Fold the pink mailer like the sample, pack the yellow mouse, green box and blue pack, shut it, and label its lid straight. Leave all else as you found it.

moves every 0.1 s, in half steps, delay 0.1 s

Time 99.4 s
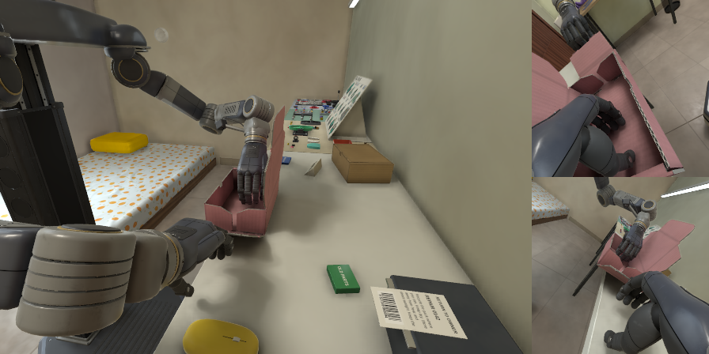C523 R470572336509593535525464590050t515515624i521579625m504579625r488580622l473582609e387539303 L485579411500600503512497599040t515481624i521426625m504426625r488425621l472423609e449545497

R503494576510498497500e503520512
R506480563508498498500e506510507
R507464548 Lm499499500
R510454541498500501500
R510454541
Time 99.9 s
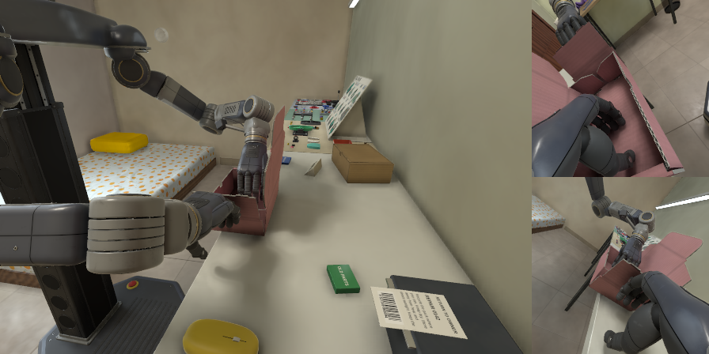C523 R472567352510591540523458588049t515515624i521579625m504579625r488580622l473582609e389540304 L485579411500600503512497599040t515481624i521426625m504426625r488425621l472423609e449545497

R511462547496500499500
R513472552492500500500e528478496
R514478556490500503500m500501501e534474496
R514482556490500503500e537476500
R516490562485500504500e546470501
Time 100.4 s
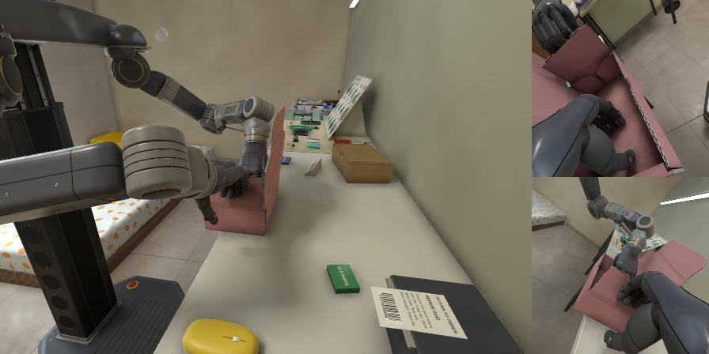C523 R475558365508594534524465591049t515515624i521579625m504578625r488580622l473582609e397534303 L485579411500600503512497599040t515481624i521426625m504426625r488425621l472423609e449545497

R515502568474500505500m499502500e560460506
R511520561469500507500m499503500e563454509 Lm501500501
R507534546467500507500i500504501
R503538526469500507500i500504501
R499538511474500505500t500503500i500499500m500499500r500497500l500496500
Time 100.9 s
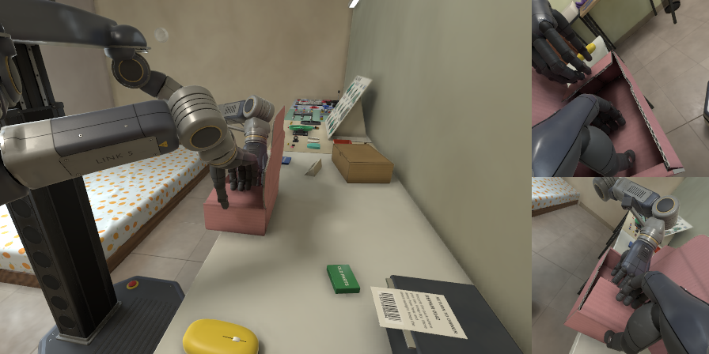C523 R478563379502600509525490596050t515515624i521579626m503579625r488580622l473582609e412523305 L485579411500600503512497599040t515481624i521426626m504425625r488425621l472423609e449545497

R498540499485500504500t500505500i500495500m501495500r500495500l500494500
R495542491t500505500r500495500l500494500
R494540487496500501500t500505500i500495500m501495500r500495500l500494500e494510500
R496534485492500500500t500504500i500494500m500501500r500495500l500494500 Lm500501500
R499522488492500500500t500504500i500494500r500495500l500495500 Li500498501
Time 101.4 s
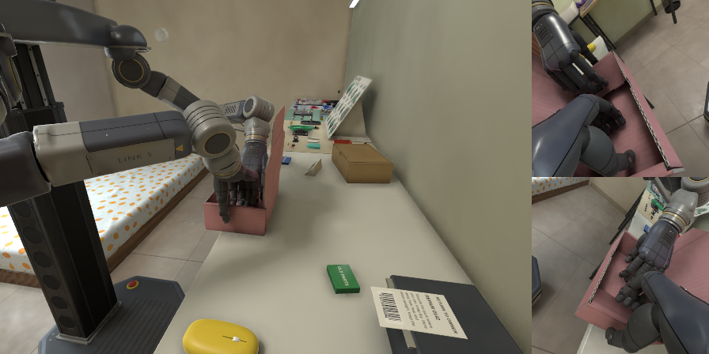C523 R478573377499600498525502597039t515520625i521574626m504575625r488574622l472574609e413524306 L485579411501600503512497599040t515481624i521425626m504425626r488425621l472423609e449545497

R499512496494498502500t500504500i501500500r500499500l500495500
R501508502494496502500t500505500i500502500r500501500l500495500
R502506501494496502500t500505500r500502500l500495500
R502504501496496501500t500505500l500495500 Li500499500
R501504502496498501500t500505500l500495500
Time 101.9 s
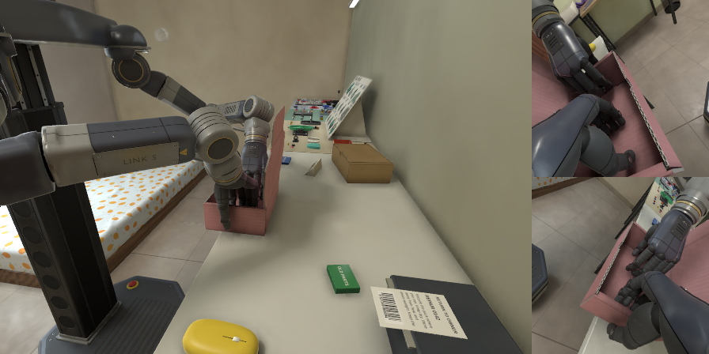C523 R478576376498600493522507597033t515527625i521573626m504577625r488573622l472566609e415523307 L485579412500600503512497599040t515481624i521425626m504426626r488425621l472423609e449545497

R501506502494498502500t500505500l500501500
R501506502494496502500t500504500
Rt500508498i500494499m500498500r500499500l500507500 Lm500499500
Rt501519493i500488497m500494499r500497499 Li501499501
R501502502t503529487i500483495m500491498r500496499
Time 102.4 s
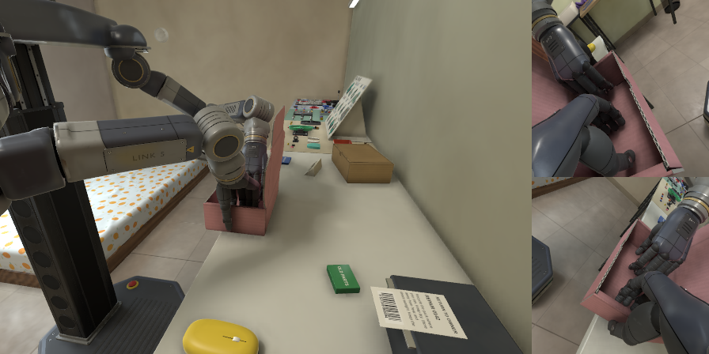C523 R478577376498599489520511597029t515531625i521572625m504577625r488573622l472567609e417522308 L485579411500600503512497599040t515481624i521425625m504426625r488425621l472423609e449545497

Rr500496499
R499500502508500498500t503528488i499483496m500495499l500498500
R498500501518500497500r500497500
R498498501524500495500t502525489r500497500
R498498501524500495500r500497500
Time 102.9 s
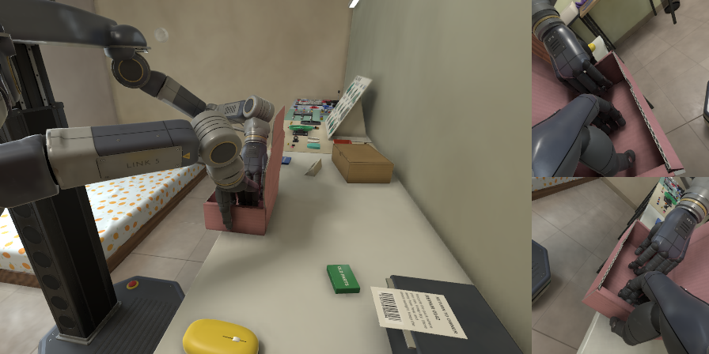C523 R478577375499600497520503598015t516538622i521567625m504569624r488568621l473569609e412527307 L485579411500600503512497599039t515481624i521428625m504426625r488425621l472423609e449545497

R500496500524500495500t503522490i500485495m500496499r500496499l500499500 Li501495500
R500496500524500495500t503520492r500496499e473530499
R498494501526500495500i500486495l500499500 Li501493501
R498494501526500495500t502517493i499487496m500498500l500499500 Li501492501
R498494499526500495500 Li500491502
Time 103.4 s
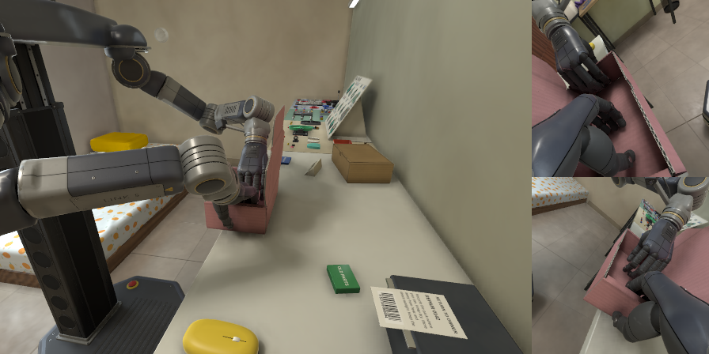C523 R478578374503598518520482596005t516544621i521563624m504565623r487565621l473568609e404536307 L485579412500600503512497599038t515481624i521430624m504426624r488425621l472423609e449545497

R498494499524500495500t502517492i499485495m500497499r501497500l500498500 Li500490502
R499494498517500495500t502518492 Lm500499502
Li500489502
Rr500496499
Li500489501m500499501
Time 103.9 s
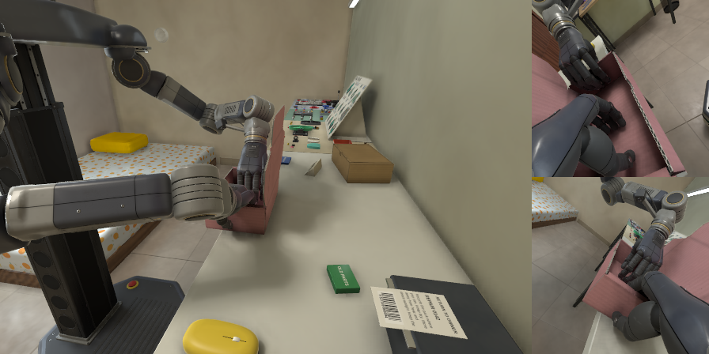C523 R477578374506595531518469593004t516544622i521562625m504564623r488565621l472569609e401541308 L485579412500600503512497599039t515481624i521428625m504425625r488425621l472423609e449545498

hold
Li500489501
Rt501517493i499488496
R501494502492502500500t500510496i499491497m501500500r500497499l501498500e509484493 Lm500500501
R501494504480502504500t500506498i500494498m500501500r500498499 Li500490501
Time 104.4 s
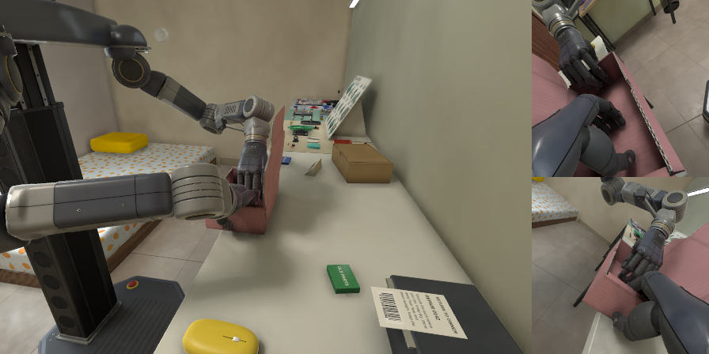C523 R478577374505596527518472594005t516543622i521562625m504564623r488564621l473568609e402539308 L485579412500600503512497599040t515481624i521426625m504425625r488425621l472423609e449545497

R502496506474502505500t500503499i500495498m500502500
R500498506472502504500t500502500i500496499m500502501
R500500506470502504500t499501500r500499500l499500500e536452496
R499502504471500506500m500501501
R501504504471500506500
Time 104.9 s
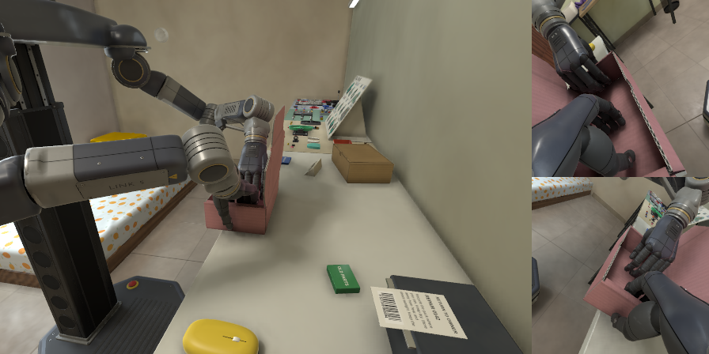C523 R478577374500600501520499598008t515541623i521562625m504567624r488564621l473567609e411527306 L485579412501600503512497599040t515481624i521426625m504425625r488425621l472423609e449545497

R501506504471500506500i500497499
R499506502478500504500 Li501490501
Ri500498499
hold
hold
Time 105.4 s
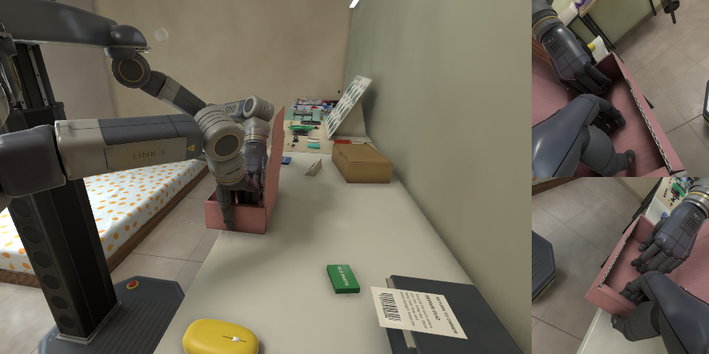C523 R478577375497599486520514597009t515540623i521562624m504567624r488563621l472567609e417522308 L485579412500600503512497599040t515481624i521426625m504425626r488425621l472423609e449545497

Rt501504499i500497500l500499500 L497502503504498501500
R499502498t501510497i500494499m500498500r500499500 L497486503504496501500
Rt502513495i500492498m500497499 L496462501502494499500m500501500
Rt501513495l500499500 L494440502500492500500i499504499m500501499e515472508
Rt501513495i499491497r500498499 L489424512500488500500i499508499
R499502498m500499500l500499500 L487416527500486500500i499508499
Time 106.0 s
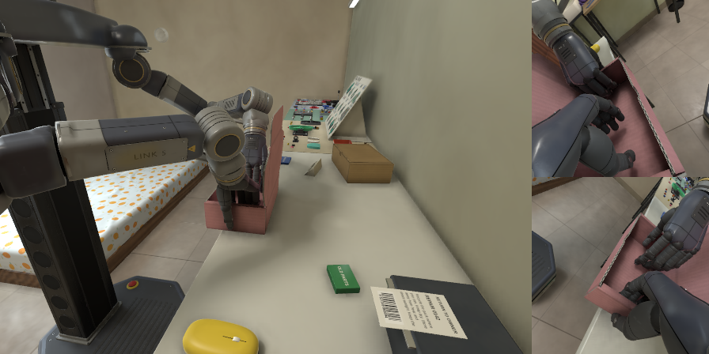C523 R478577375497599486520514597006t516542623i521562625m504564624r488563621l472566609e417521308 L484570413500600504507496600043t515481624i521419626m504426626r488425621l472423609e452540500

R513500496l500499500 L484432552498486501500
R529500494 L483458580498486501500i500502500
R538502495l500499500e526492518 L481474595498486501500e450508564
R538502495 L480480597498486501500e445508562
R536500494 L480482597498486501500e441510554
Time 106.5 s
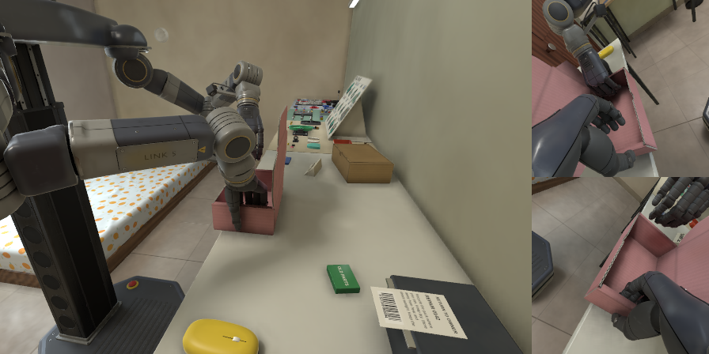C523 R485577373497599486520514597006t515542623i521562625m504564624r487563621l473564609e422520311 L480556431500600502493498600040t515481624i521425625m504426625r488425621l472423609e442540514

R533500493500498500500 L481482595498486501500e439510549
R521502494 L481482595500486500500
L481482595500488500500
L481482595498488501500
L482482588498488501500
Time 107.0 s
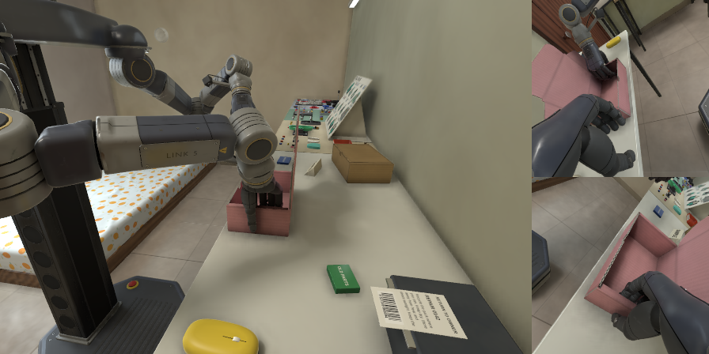C523 R490577372497599486519514597006t515542623i521562625m504564624r487563621l473564609e425520313 L475551457500600500480500598040t515481624i521425625m504426625r488425621l472423609e424543525

L489488555500492500500
hold
hold
hold
L498500499
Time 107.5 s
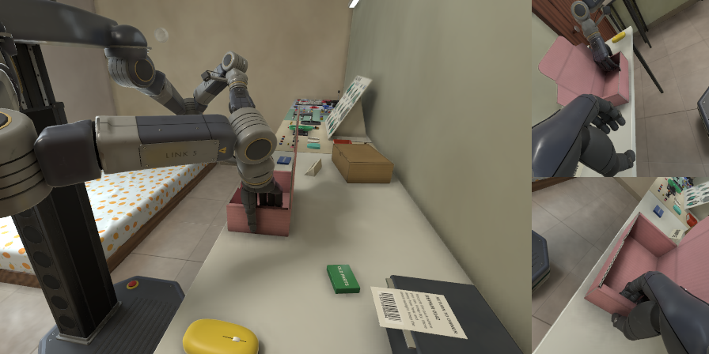C523 R490577372497599487519514597006t515542623i521562625m504564624r487563621l473564609e425520313 L474549467500600499475500597040t515481624i521425625m504426625r488425621l472423609e420544527

Rt502512496m500498499l500499500
hold
L498500499e499494504
hold
hold
hold
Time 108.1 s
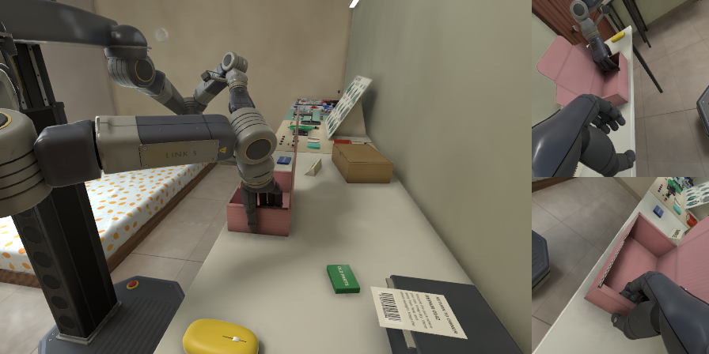C523 R490577372497599486519514597006t515542623i521562625m504564623r487563621l473563609e425520313 L474549467500600500475500597040t515481624i521425625m504426625r488425621l472423609e420543528

Rt501506498i500495499m500499500r500499500
Rt500501500i500499500m500499500r500499500
R498500499508498498500t500498500i500502500m500502500r500502500l500502500
R497494497517494495500t500497500i500503500m500503500r500503500l500503500
R498480499518496497500t500497500i500504500m500505500r500505500l500505500
R497464503514500498500t500487500i500508500m500509501r500508500l500508500
R497452503516500498500t500482500i500511500m500512501r500510500l500511500
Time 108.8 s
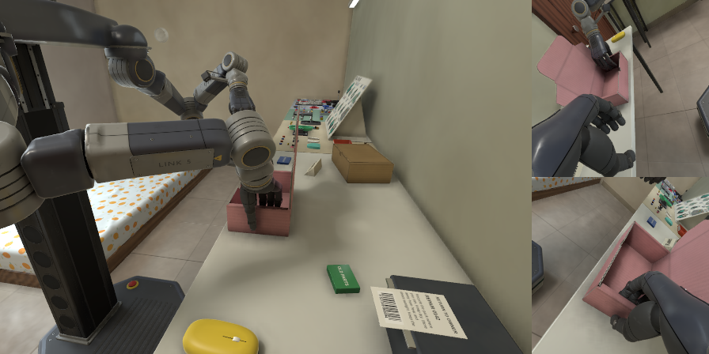C523 R490573373499600498517502599017t515536624i521567625m504569624r487569621l473569609e422523312 L474549467500600500475500597040t515481624i521425625m504426625r488425621l472423609e420543528

R497446497520502496500t500484500i500507500m500508501r500506500l500508500
R494448479524502495500m500502501e476504482
R493458462524502495500m500497500
R498490465516502498500m500497500
R503520480
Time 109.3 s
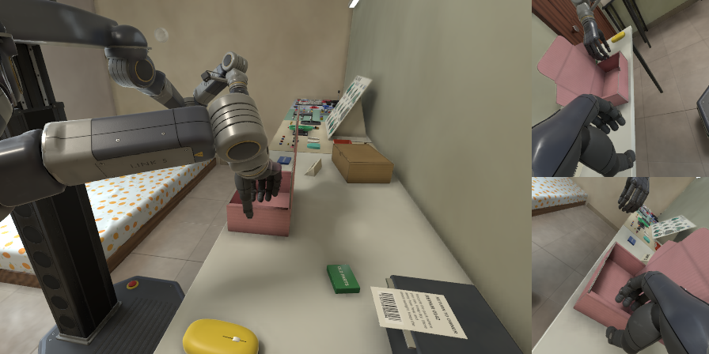C523 R490563368503599516518483597039t515520624i521574625m504574625r487575621l473577609e415525308 L474549467500600500475500597040t515481624i521425625m504426625r488425621l472423609e420543528

R503530495
R499530498m500500501
R499530498
R499522496t500499501m500501503
R499498496
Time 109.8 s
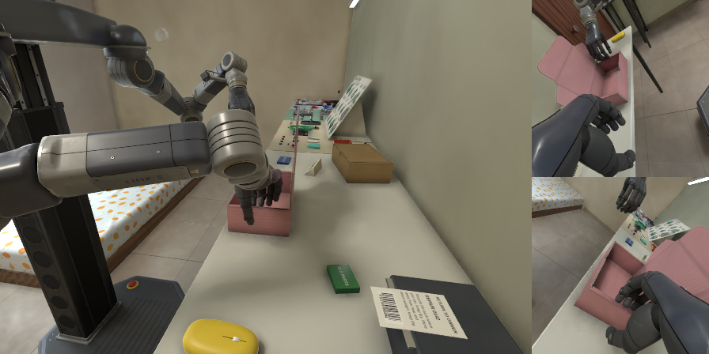C523 R490565368505598519518481596039t515520624i521574625m504574623r487575621l473577609e415528309 L473549467500600500475500597040t515481624i521425625m504426625r488425621l472423609e420543528

R499476496i500501501m500501504e509476495
R500476500
R496486501m500499500
Ri500499500
Rm500500499
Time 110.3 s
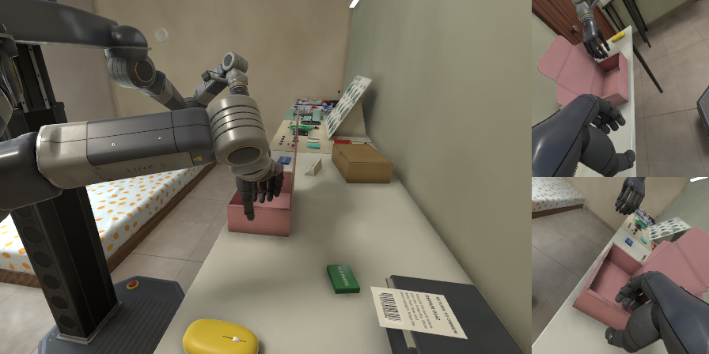C523 R490562367503599517518483597041t515519625i521575626m504574626r487575621l473577609e416524308 L474549467500600500475500597040t515481624i521425625m504426625r488425621l472423609e420543528

hold
hold
hold
R498500499
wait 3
Rt500499500i500502500
Rt500493501i501509502m500505501r500494498l500499500
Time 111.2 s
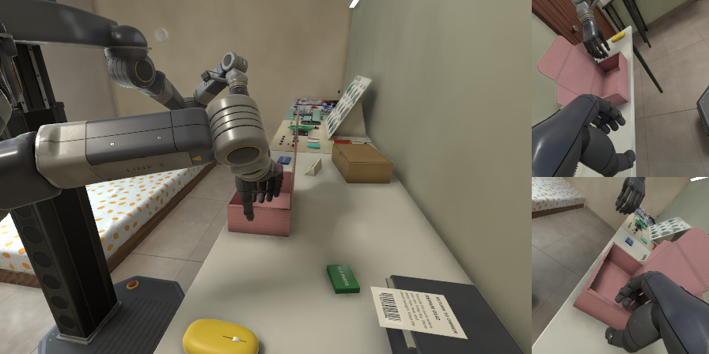C523 R491562367503599517518483597041t515519625i521574626m504575626r487575621l473577609e416524308 L474549467500600500475500597040t515481624i521425625m504426625r488425621l472423609e420543528

Rt500482501i502519501m501515501r501479488l502485496
Rt500476499i502526498m502525500r502468467l506467482
Rt500476497i502519498m502526499r503472454l507465460
Rr501488461l503480460
Ri501505499r501498478l501495474
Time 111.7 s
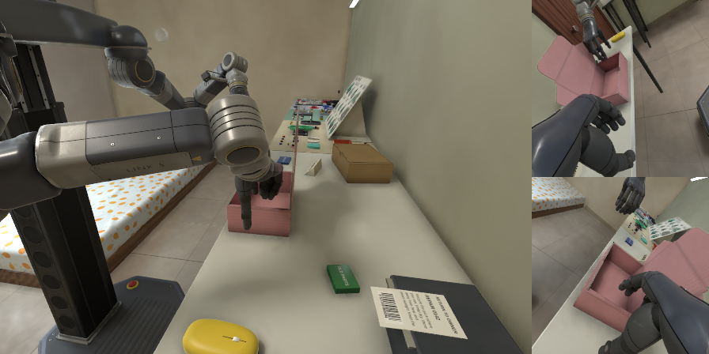C523 R491562367503599517518483597096t515490624i524603625m506604626r490539574l479538572e416525308 L474549467500600500475500597040t515481624i521425625m504426625r488425621l472423609e420543528

Ri500503499l500501488
hold
Rr500500499l500501497
R491492482500508500500t500513502i500491501m500492500l500500498
R480482452499522502500t500517502i500488501m500488500
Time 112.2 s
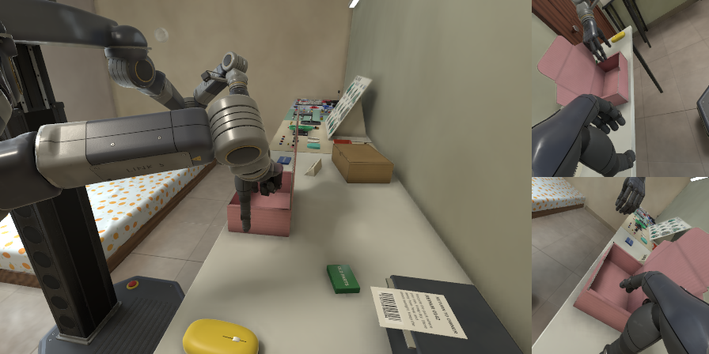C523 R490561366503599516520483596096t515490624i524603625m506604626r490540566l479539560e414525307 L474549467500600500475500597040t515481624i521425625m504426625r488425621l472423609e420543528

R473476429497532503500t500515501i500488501m500489500e441488463
R472472423497534503500t500510500i500489500m500489500e437480462 L496498499
R475474428497534503500t500503500i500490500m500488500
R488478435497534503500t500501500i500501500m500499500
R503484447497534503500t500510499i500499500m500498499r500500499
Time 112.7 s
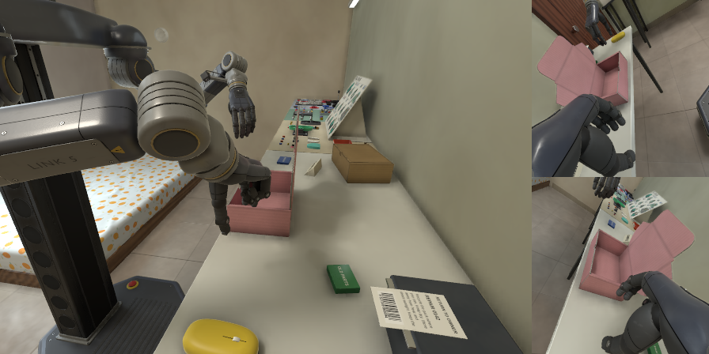C523 R484555346505599512550487586065t515506625i524587626m506587626r490540566l479539559e398521298 L473549467500600500475500597040t515481624i521425625m504426625r488425621l472423609e420543528

R523488458497534503500t500501500i500497500m500497500r500501500
R544494471495534504500t500502500i500497500m500495500r500501500e516476499
R562500484495534504500t500498500i500497500r500500501e535474507
R573504494497534503500t501511499i500498500m500497499r500500499l500500499e552474514
R580506498497534503500t500500499m500499500r500499500l501500500
